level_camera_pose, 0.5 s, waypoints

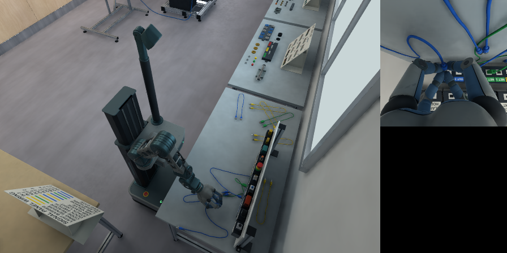R 153 1314 408, 70 62 -36, 71 -55 44, 5, tips 0 -14 154, 20 0 157, 0 9 151, -7 0 151. Base. Camera 1385, -1 81 59, 100 1 0
R538829352570562464571445544005t500500500i500500500m500500500r500500500 B500500500

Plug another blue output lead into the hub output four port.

R534835352573559464568443546000t500525483i456500466m500471476r530500474
